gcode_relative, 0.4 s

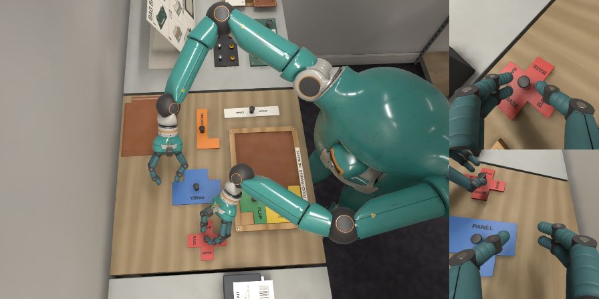R 524 -411 103, 56 43 -70, 75 -62 22, 41, tips 0 -30 145, 12 28 146, -12 28 146. L 557 -202 45, 69 8 -72, -12 -97 -21, 32, tips 0 25 145, 12 -24 146, -12 -24 146. Base. Camera 701 -30 1158, -32 -27 -91, -67 74 2

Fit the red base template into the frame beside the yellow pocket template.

T2 G91 G1 X6.0 Y0.1 Z-15.5 A-0.1 B0.3 C-0.1 S19.0
T2 M100 (thumb) 0.0 -4.5 -1.0
T2 M100 (index) 0.0 3.0 -1.0
T2 M100 (middle) 0.0 3.0 -1.0
